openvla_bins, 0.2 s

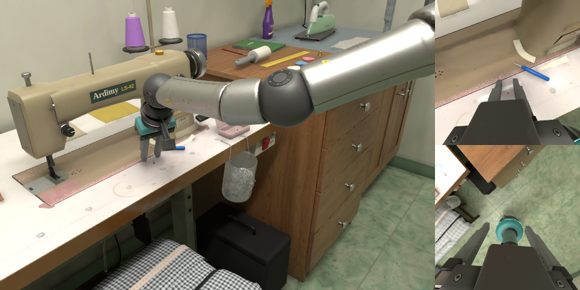R 466 -285 914, 1 88 47, 100 -5 6, 80. L -165 23 904, -23 57 79, 86 -27 44, 24. Camera 502, -1 -88 -47

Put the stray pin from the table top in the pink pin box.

128 128 128 128 128 128 255 128 133 132 128 128 128 77
